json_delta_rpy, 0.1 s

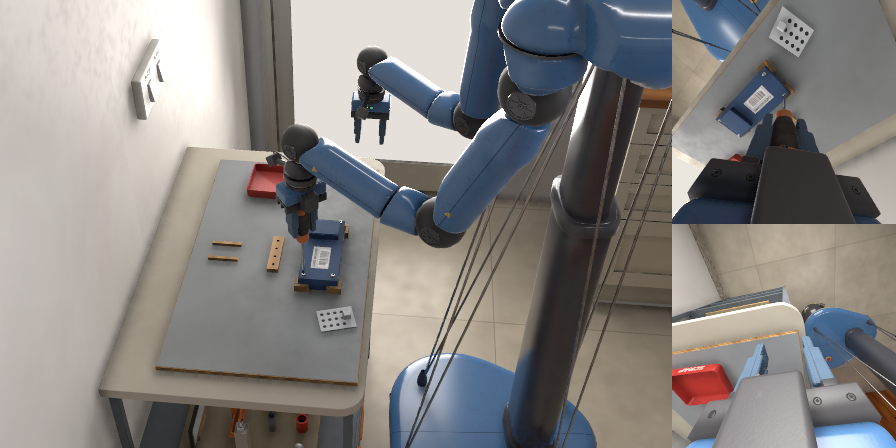R 310 -453 101, 0 0 -100, -100 9 0, 50. L 463 -11 190, 0 0 -100, 85 53 0, 33. Base. Camera 376 1392 1468, 1 -74 -67, -100 -1 0

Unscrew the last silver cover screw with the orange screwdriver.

{"left": {"position": {"x": -0.8, "y": 0.2, "z": 4.0}, "rotation": {"roll": 0.0, "pitch": -0.1, "yaw": 2.5}, "grip": 0.00}}
